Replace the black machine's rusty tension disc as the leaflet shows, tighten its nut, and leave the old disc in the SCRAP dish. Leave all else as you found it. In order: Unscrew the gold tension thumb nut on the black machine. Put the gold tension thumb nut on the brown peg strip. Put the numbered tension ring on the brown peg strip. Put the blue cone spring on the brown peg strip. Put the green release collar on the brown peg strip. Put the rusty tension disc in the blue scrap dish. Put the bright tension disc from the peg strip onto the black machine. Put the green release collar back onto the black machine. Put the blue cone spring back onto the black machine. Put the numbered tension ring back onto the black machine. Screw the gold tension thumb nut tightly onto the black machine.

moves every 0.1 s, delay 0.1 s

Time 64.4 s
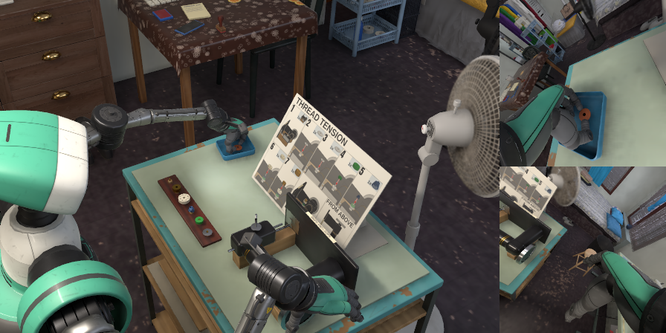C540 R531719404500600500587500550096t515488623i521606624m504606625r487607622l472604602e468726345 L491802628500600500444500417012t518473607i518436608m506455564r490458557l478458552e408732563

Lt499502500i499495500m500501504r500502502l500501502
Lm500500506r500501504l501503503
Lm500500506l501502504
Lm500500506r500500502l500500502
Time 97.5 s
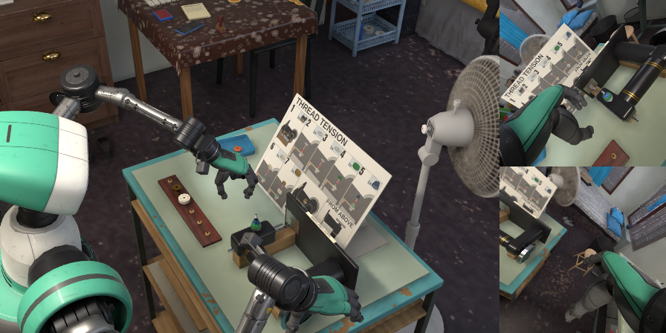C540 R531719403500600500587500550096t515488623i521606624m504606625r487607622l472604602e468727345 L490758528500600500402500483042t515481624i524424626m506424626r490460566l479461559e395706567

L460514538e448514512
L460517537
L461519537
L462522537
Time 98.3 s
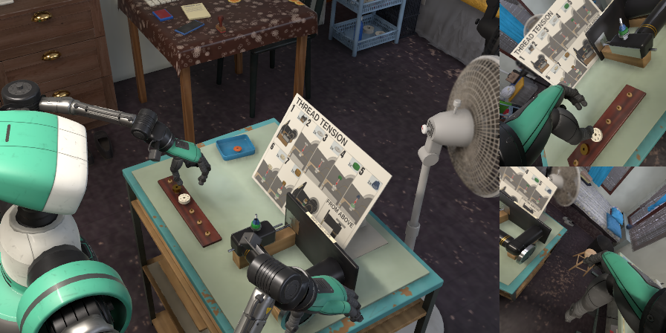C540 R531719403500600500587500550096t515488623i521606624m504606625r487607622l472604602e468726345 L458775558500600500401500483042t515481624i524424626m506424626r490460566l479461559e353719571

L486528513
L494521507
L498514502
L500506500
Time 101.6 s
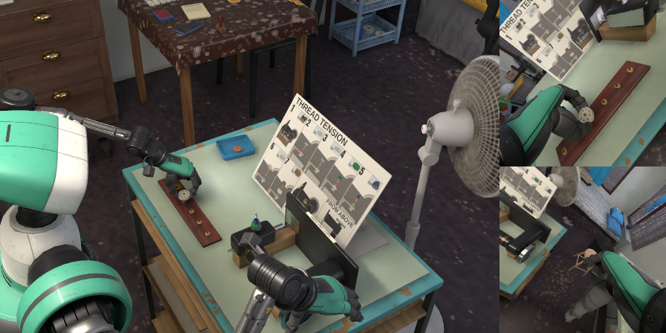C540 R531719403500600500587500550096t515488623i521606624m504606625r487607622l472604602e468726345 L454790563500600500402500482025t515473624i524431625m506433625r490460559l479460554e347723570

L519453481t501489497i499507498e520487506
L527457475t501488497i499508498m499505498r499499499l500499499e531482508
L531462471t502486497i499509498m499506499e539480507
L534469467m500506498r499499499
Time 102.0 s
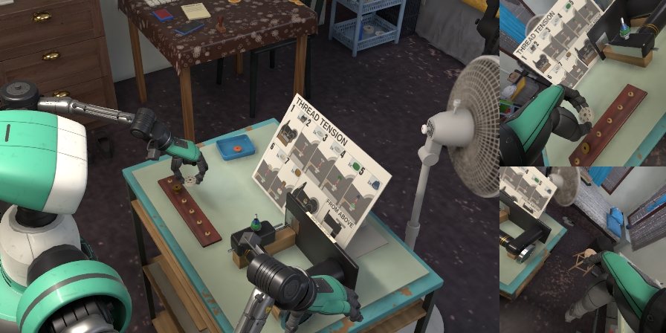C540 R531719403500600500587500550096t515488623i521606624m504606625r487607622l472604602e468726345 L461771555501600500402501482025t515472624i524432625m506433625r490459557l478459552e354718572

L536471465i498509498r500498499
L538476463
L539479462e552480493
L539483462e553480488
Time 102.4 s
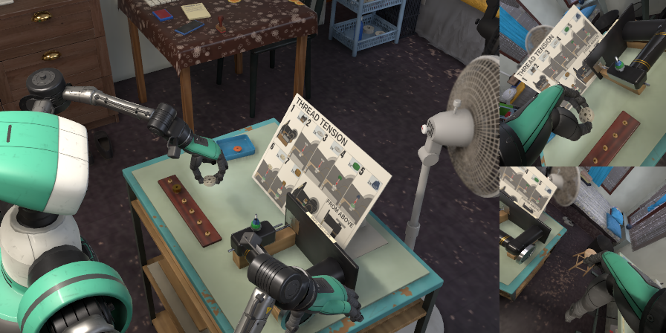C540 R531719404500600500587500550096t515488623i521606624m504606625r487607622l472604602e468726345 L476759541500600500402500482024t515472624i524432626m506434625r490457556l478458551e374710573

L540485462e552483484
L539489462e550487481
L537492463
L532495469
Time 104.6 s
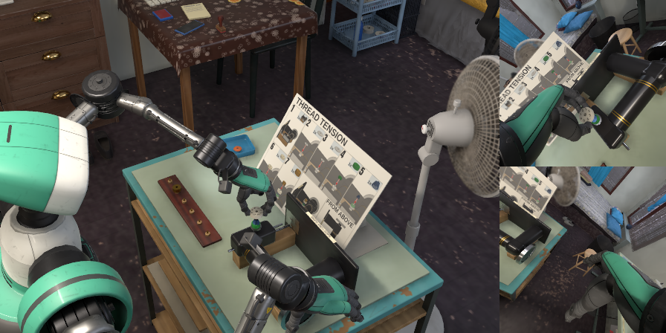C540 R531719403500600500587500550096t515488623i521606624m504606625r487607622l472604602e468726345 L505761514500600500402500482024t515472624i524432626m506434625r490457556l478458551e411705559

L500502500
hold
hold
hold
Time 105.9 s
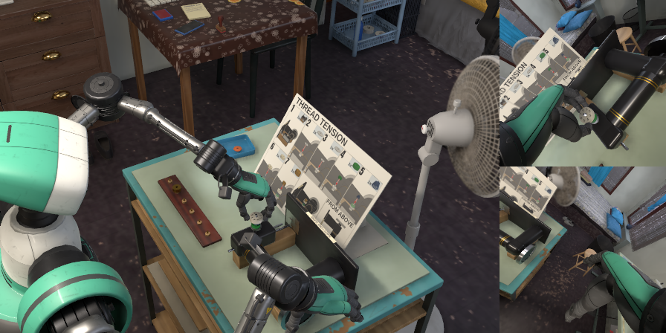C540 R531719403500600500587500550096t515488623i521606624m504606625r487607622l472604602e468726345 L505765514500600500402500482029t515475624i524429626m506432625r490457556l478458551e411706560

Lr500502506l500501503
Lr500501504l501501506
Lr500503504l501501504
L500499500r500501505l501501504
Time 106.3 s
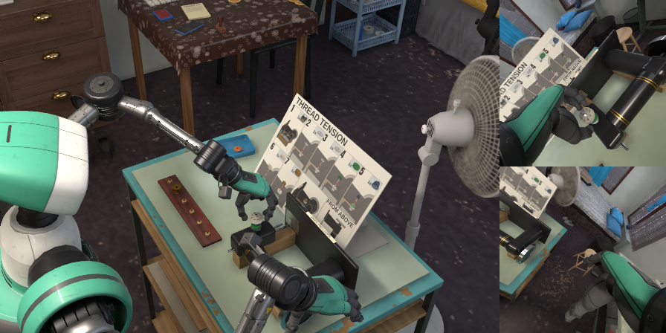C540 R531719403500600500587500550096t515488623i521606624m504606625r487607622l472604602e468726345 L505765514500600500402500482039t515480624i524425626m506426625r490459561l478460555e411706560

L500494500l500500502
L499488500t500497500i500504500m500503500l500500502
L498482501i499503500m500502500l500500501
L496480502t501492499i499505499m500504499r500500499l501500499
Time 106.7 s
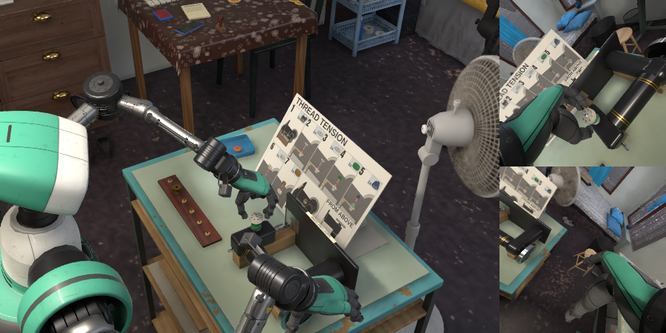C540 R531719403500600500587500550096t515488623i521606624m504606625r487607622l472604602e468727345 L505763514500600501402500482039t515480624i524426626m506426625r490460565l478461559e411706560

L490485510t501500500i500502500m500501500r500500501l501500500
L482492519t500496499i500504499m500503499r500499500l500500499e478497513
L473499529t500502500i501500500m500501500r500500501l500500501e466500517
L466502535i500499500e460504519
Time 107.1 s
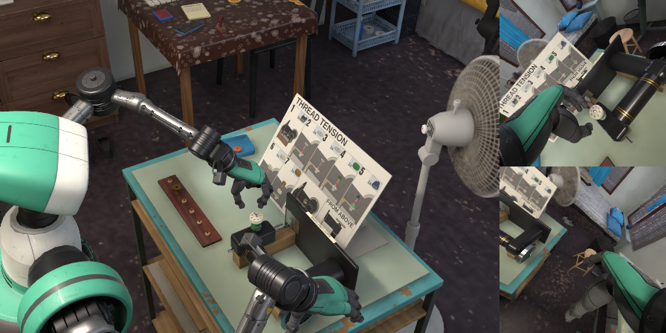C540 R531719403500600500587500550096t515488623i521606624m504606625r487607622l472604602e468726345 L501757518500600501402500482031t516476624i524430625m506429625r490460566l479461559e405704562

L463506538t500502501e454510520
L463507538e451512517
L463509538e451513514
L464510538e451513510
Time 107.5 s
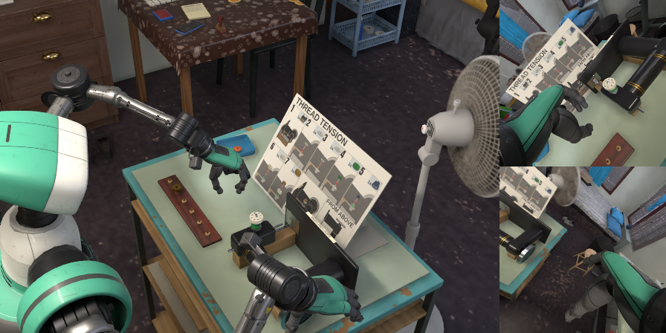C540 R531719404500600500587500550096t515488623i521606624m504606625r487607622l472604602e468727345 L486759533501600500402501482032t515477624i524430625m506430625r490460566l479461560e386707570

L464512538e452513506
L464513537
L464515537
L464517537
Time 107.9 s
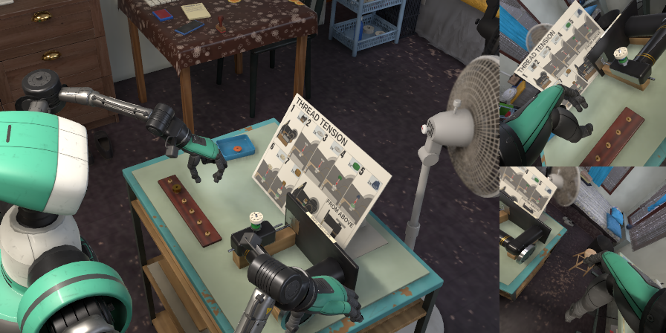C540 R531719403500600500587500550096t515488623i521606624m504606625r487607622l472604602e468727345 L471763549501600500402501482032t515477625i524430625m506430625r490460566l479461560e365713573

L465520536
L467523535
L470526532
L473528528
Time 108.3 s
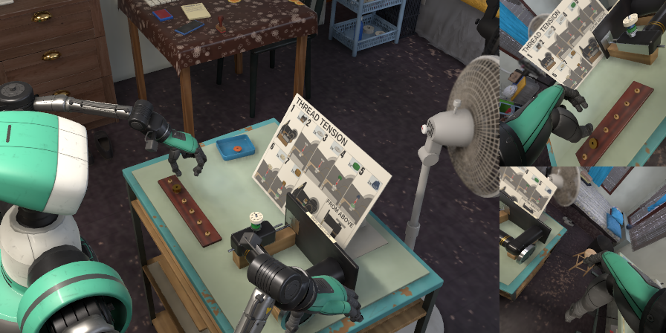C540 R531719403500600500587500550096t515488623i521606624m504606625r487607622l472604602e468727345 L456772564501600500402501483032t515477625i524430625m506430625r490460566l479461560e347720570

L480527520
L488525512
L494519506
L498512503
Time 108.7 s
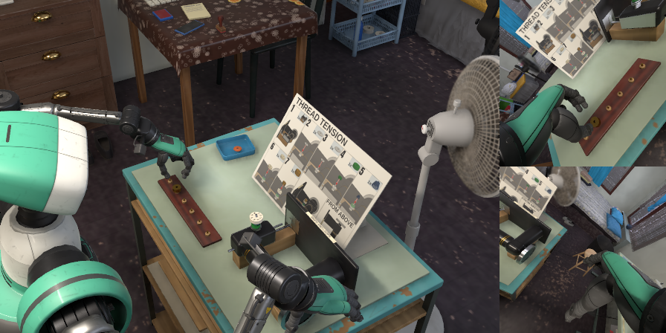C540 R531719403500600500587500550096t515488623i521606624m504606625r487607622l472604602e468727345 L447783573500600500402500483032t515477625i524430625m506430625r490460566l479461560e339723567

L500505501
hold
hold
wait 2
L500505500
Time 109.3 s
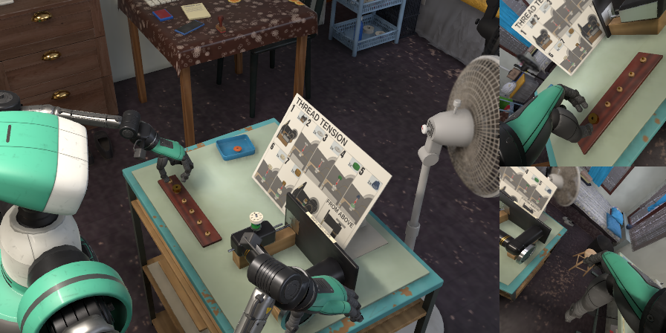C540 R531719403500600500587500550096t515488623i521606624m504606625r487607622l472604602e468726345 L447786574500600500402500482032t515477625i524430625m506430625r490460566l479461560e339724567

L500510500
L500516500
L500518500t500497500i500502500m500502501
L500515500t500494500i500508500m500507501
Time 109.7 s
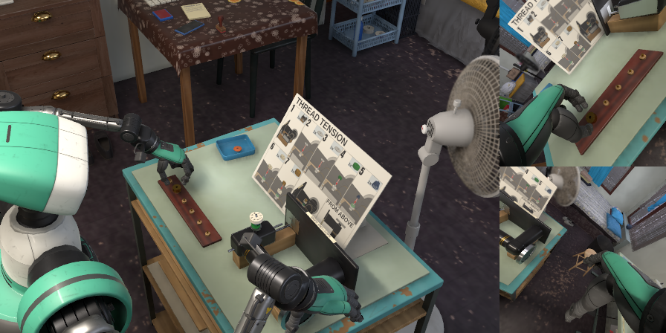C540 R531719403500600500587500550096t515488623i521606624m504606625r487607622l472604602e468726345 L447790574500600500402500482032t515477625i524430625m506430625r490460566l479461560e340724567

L500509500i500510500
L500504500t500495500i500505500m500506500
Lt500495500i500504500m500504500
Lt500496499m500503499
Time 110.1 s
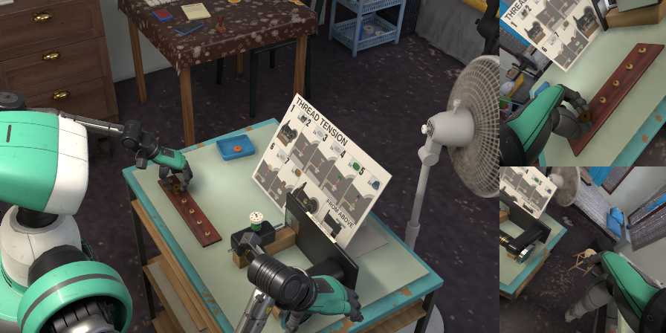C540 R531719403500600500587500550096t515488623i521606624m504606625r487607622l472604602e468726345 L447795574500600500402500482020t515472625i524437626m506436626r490460566l479461560e341724567

Lt501489496i499506498m500506497r500499498l500500498
Lt501487496i499507498m499507497r500500497
Lt501489497m499506498l501500497
L499500500t501487497i499508498m500507498r500500497
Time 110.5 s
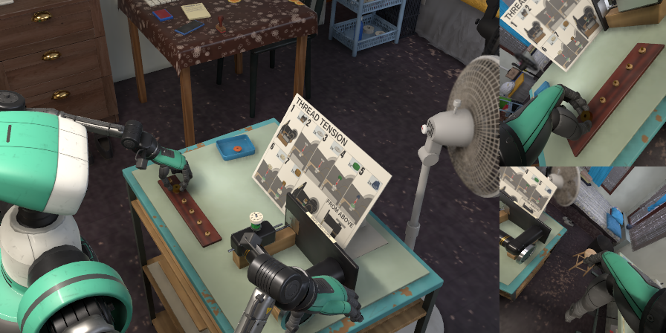C540 R531719403500600500587500550096t515488623i521606624m504606625r487607622l472604602e468726345 L447795574500600500402500482017t516470624i524438625m506438625r490460564l479461558e341724567

Lr500500497l501499497
Lr500500497
Lt500488497i498507498r500500497l500500498
L500499500t500490497i498506498m499506497r500500497l500500498
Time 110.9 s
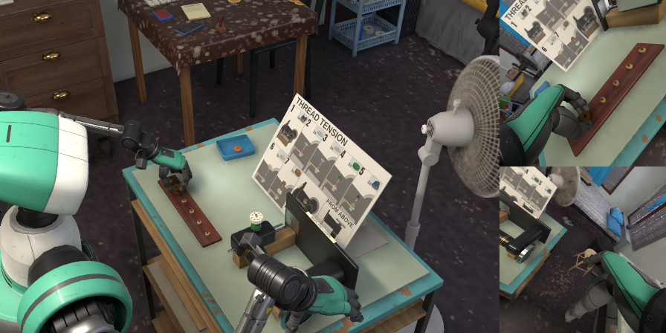C540 R531719403500600500587500550096t515488623i521606624m504606625r487607622l472604602e468726345 L447795574500600500402500482017t516470624i525438626m507438626r490460561l479460555e341724567

L500494500l500500498
L500486499t501491498m499505498r500499498l500499498
L502474498i499505498l500499498
L505463495t501489497r499499498
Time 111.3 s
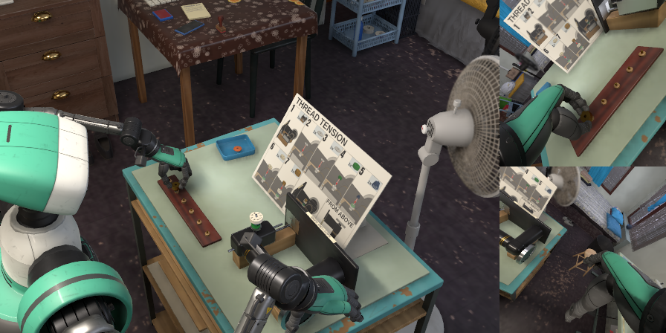C540 R531719404500600500587500550096t515488623i521606624m504606625r487607622l472604602e468727345 L447791573500600500402500482017t515471624i524439625m506439625r490459558l479459553e340724567

L513456486r499499499l500499499
L521456478l500499499
L528460472500500501500t501488497i499506499m500505498r500498499
Re501500500 L531466468e535483511
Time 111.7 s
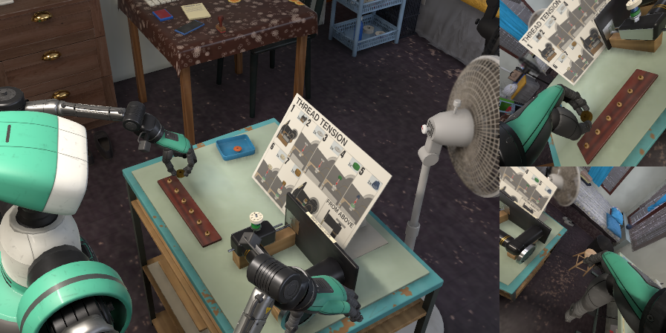C540 R531719403500600500587500550096t515488623i521606624m504606625r487607622l472604602e468726345 L453774567500600500402500482017t515470624i524438625m506438626r490458557l478458551e343722568

L533471465i499507498
L535474464t501489497
L536478462t501490497i499506498
L537481461
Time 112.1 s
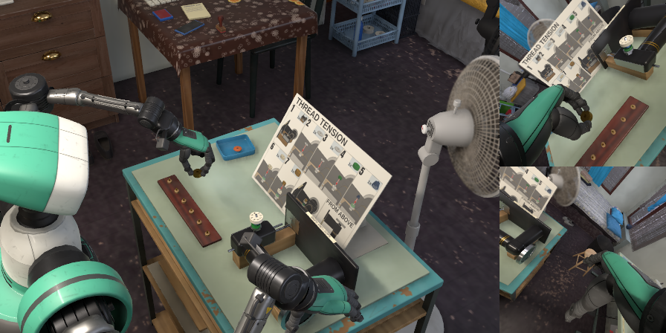C540 R531719403500600500587500550096t515488623i521606624m504606625r487607622l472604602e468727345 L467762552499600500402499482017t515470624i524439625m506438625r490457556l478458551e359715572

L538484460e550481497
L538486460e550482493
L538487460t501489497e550484489
L537490460t501487497i498507498m500506498e549486485
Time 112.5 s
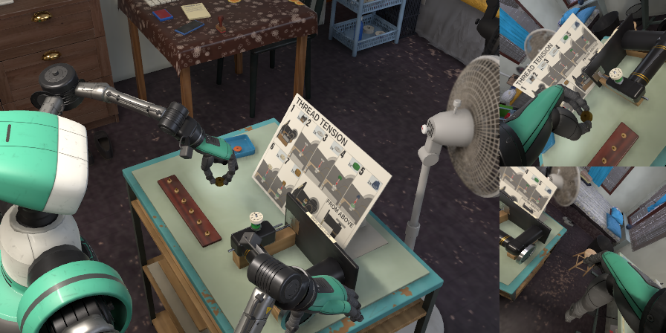C540 R531719403500600500587500550096t515488623i521606624m504606625r487607622l472604602e468726345 L483755536499600500402499482017t515470624i524439625m506438625r490457556l478458551e381707571

L537492461t501489497i499506498m500505498e548487481
L535495463t501487497i499507498m500506498e545491479
L530498468t502486496e535493481
L524501475t502485495i498508497m500507497
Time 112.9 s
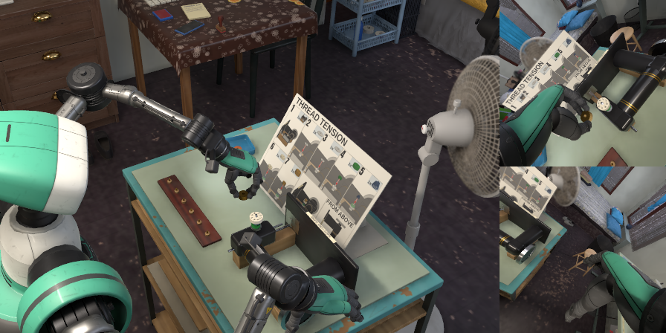C540 R531719403500600500587500550096t515488623i521606624m504606625r487607622l472604602e468726345 L499753520499600500402499482016t515470624i524439625m506438626r490457556l478458551e401702564

L515503485t502485496
L508503492t501488497i498507498m500506498
L503503497499500499500t501490498i499506498m500505498
hold
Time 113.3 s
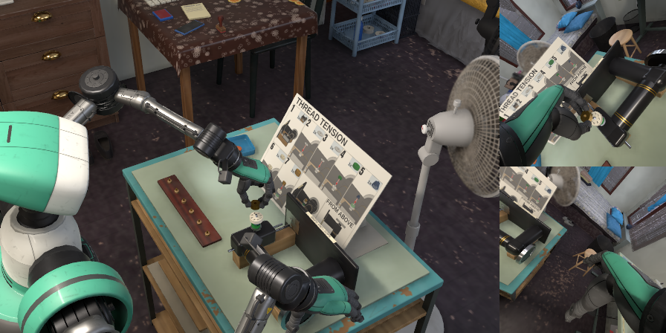C540 R531719403500600500587500550096t515488623i521606624m504606625r487607622l472604602e468727345 L505754514499600500402499482017t515470624i524439625m506438626r490457556l478458551e410701559

hold
hold
hold
L500504499
L500509499
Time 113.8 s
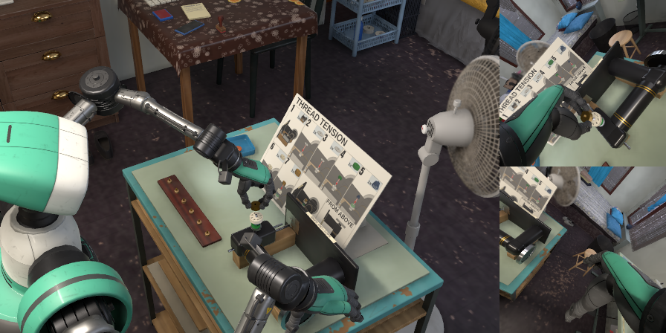C540 R531719403500600500587500550096t515488623i521606624m504606625r487607622l472604602e468727345 L505754514500600500402500482017t515471625i524439625m506439625r490457556l478458551e410702559

L500512499t502490498i499505499m501504499
L500511500
L500509500
L501506501t501492497
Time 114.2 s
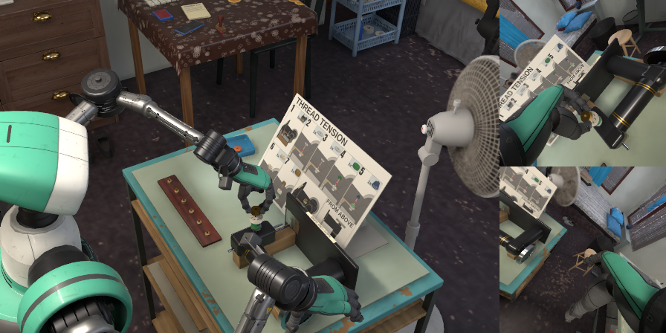C540 R531719403500600500587500550096t515488623i521606624m504606625r487607622l472604602e468727345 L505759513500600500402500482017t515470625i524438626m507438626r490457556l478458551e411703559

L501504501t501493498m500504498
L500503501i499504498m500503498r500500501l501501501
L500503501t501491498i499505499
Lt501487496i499506498m499504498
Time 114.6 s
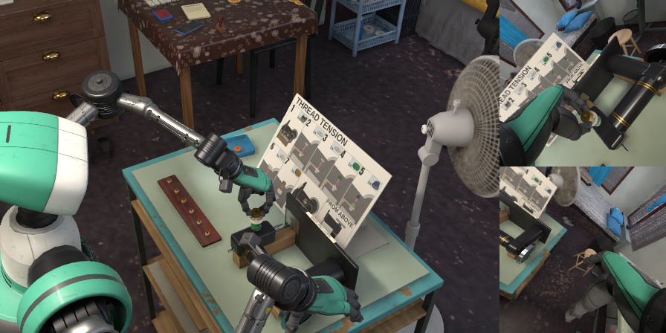C540 R531719403500600500587500550096t515488623i521606624m504606625r487607622l472604602e468727345 L505760513500600500402500482017t516471624i524439625m507439625r490457556l478458551e411704559

Lt501486496m499506498
Lt501488497m499505499r500500499l500499499
hold
Li498506498m500505498
L500500500500503500500
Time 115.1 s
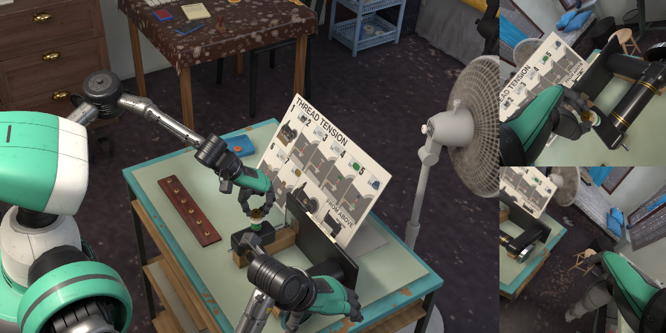C540 R531719403500600500587500550096t515488623i521606624m504606625r487607622l472604602e468727345 L505761513500600500402500482017t516470624i524439625m506438626r490457556l478458551e411705559

L499500500500520500500
L499500500500538500500e491511509
L499500500500547500500t500489497
L499500500500548500500t500488497i499507498m500506498
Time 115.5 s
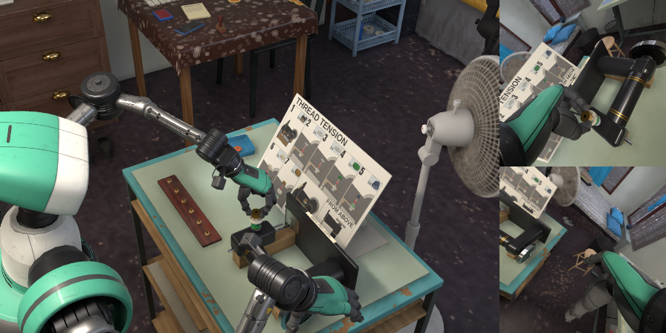C540 R531719403500600500587500550096t515488623i521606624m504606625r487607622l472604602e468727345 L505761513499600500400499510017t516470624i523439625m506438625r490457556l478458551e409707561

L500500500500548500500t500486496i499508498
L500500500500550500500t500485495i499509497m500507497
L499500500499552500500
L499500500499554500500t500486496
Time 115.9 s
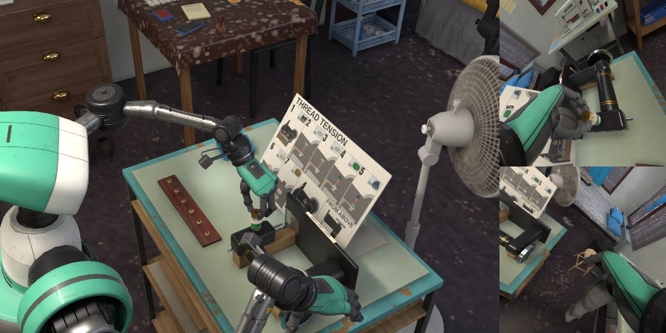C540 R531719403500600500587500550096t515488623i521606624m504606625r487607622l472604602e468727345 L505761513499600501430499571016t516470624i524439626m506438626r490457556l478458551e412717561

L500500500499556500500
L500500500500555500500
L499500500500551500500
L499500499500533500500
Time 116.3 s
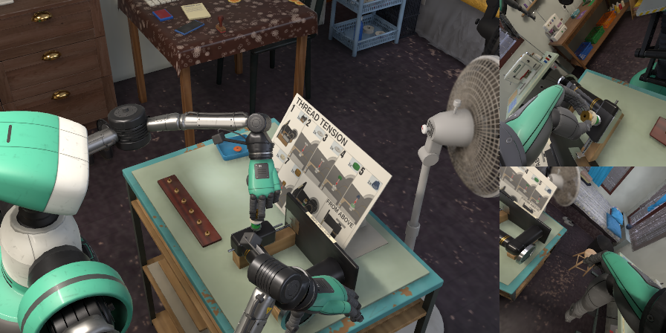C540 R531719403500600500587500550096t515488623i521606624m504606625r487607622l472604602e468727345 L505761513500600500501500600016t515469624i524439625m506438625r490457556l478458551e428722546

L499500499501513500500
hold
Lt502487496i498506498m500506498
Lt502489497m500505498
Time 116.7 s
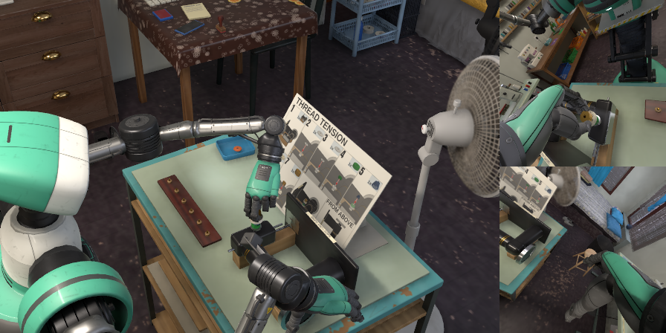C540 R531719404500600500586500550096t515488623i521606624m504606625r487607622l472604602e468727345 L505761513500600500530500595016t514470624i524440625m506438625r490457556l478458551e434721537

Lt503487496m500506498
L500500500t502491498i499504499m500504499
L503500493500493500500t501496500i500502500m500501500e498497504
L507500486500485500500t499500500i500499500m500499500
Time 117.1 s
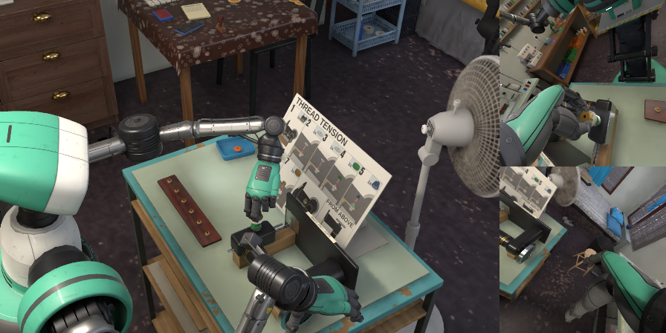C540 R531719403500600500587500550096t515488623i521606624m504606625r487607622l472604602e468727345 L505761513500600500530500595017t515471624i523439625m506438625r490457556l478458551e434721536

L509500482499482500500t498500499
L508501482499481500500t499497499i500497500m500496500
L504500484500480500500t502497499i500497500m500497500
L500499488500480500500t503500499i500493500m500493500r500500501l500500501
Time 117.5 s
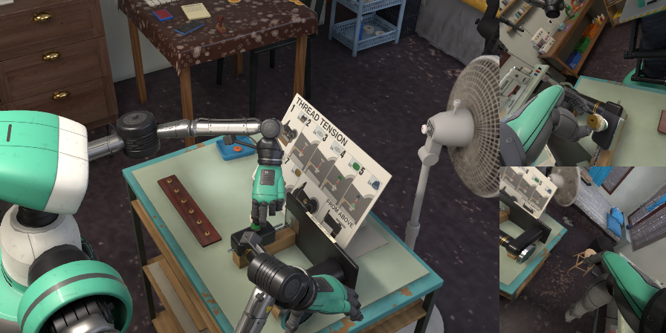C540 R531719404500600500587500550096t515488623i521606624m504606625r487607622l472604602e468727345 L508761508500600500507500600024t511477625i523438625m506437625r490457556l478458551e432721540

L495499491500481499500t504504499i500492500m500493500r500500503l500502504
L492499494500480499500r500501504l500501503e481498524
L491499500499480500500t505505501r500502507l500501504e479496524
L491500505499480500500t505507501
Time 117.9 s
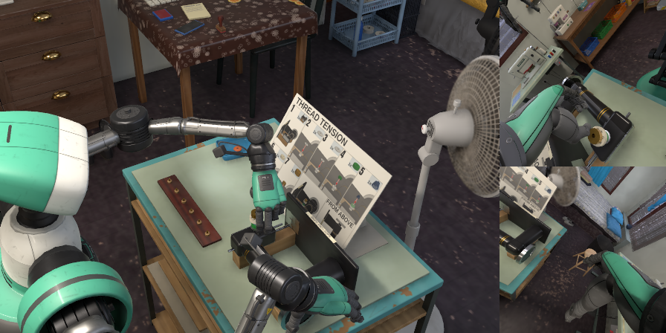C540 R531719403500600500587500550096t515488623i521606624m504606625r487607622l472604602e468727345 L508761503500600501480499598029t512475623i523430625m506430625r490458559l478459554e426721548

L492501510499480500500t504508502i500499500r500500503l501502504
L495500514499480500500r500500502
L500500516500480500500t500507501r500500502l501501503
L504500515500481500500t498504500
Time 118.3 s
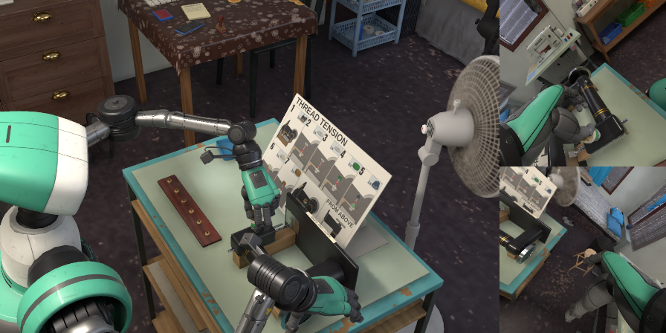C540 R531719403500600500587500550096t515488623i521606624m504606625r487607622l472604602e468727345 L504761506500600500453500588036t519480624i523429625m506429625r490459564l479461558e418720557

L507499512500481500500t497497500r500501501
L510499511500481500500t497495500e495490503
L513499508500481499500
L514499505500481499500
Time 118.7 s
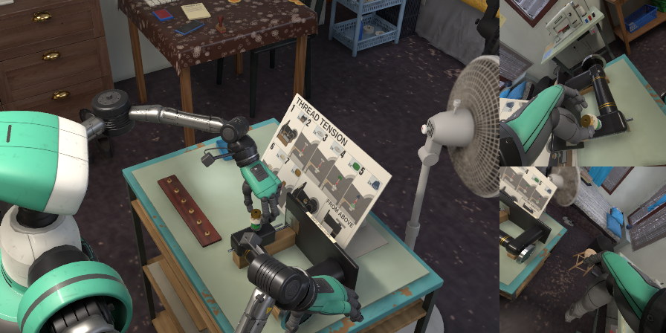C540 R531719403500600500587500550096t515488623i521606624m504606625r487607622l472604602e468727345 L507761512499600500430500572037t516481625i523429625m506429625r490460566l479461559e414717559

L514500501500481500500t499495499
L513500497500481500500t500494499
L511500493500481500500t501494499
L507499490500481499500t502494499
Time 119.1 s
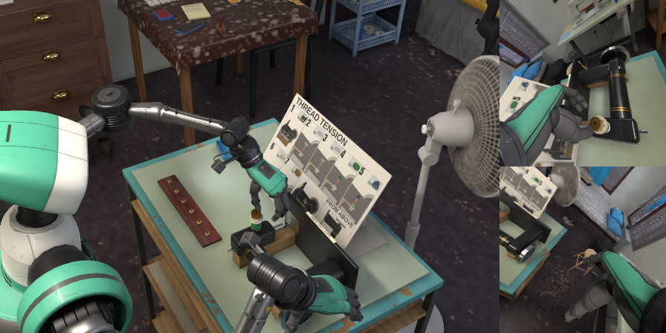C540 R531719404500600500587500550096t515488623i521606624m504606625r487607622l472604602e468727345 L513761513500600500413500550036t513480625i523429625m506429625r490460566l479461559e415714558

L501499489501481500500t504496499
L496500490501481500500t505498500e500483496
L492500493500481500500t505502501e497482498
L488500497500481500500t503504501e495485500
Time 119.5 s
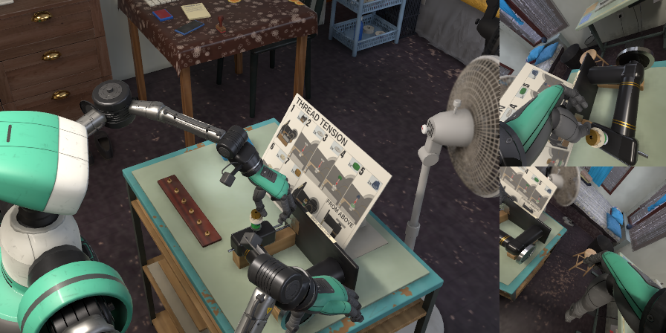C540 R531719403500600500587500550096t515488623i521606624m504606625r487607622l472604602e468726345 L515761510500600500403500524028t514472623i523429625m506429625r490460566l479461559e416709556

L487501503500481500500t501504501
L488499507500481500500t499505501
L489501511500480501500t497505501
L492500513500481500500t496505501
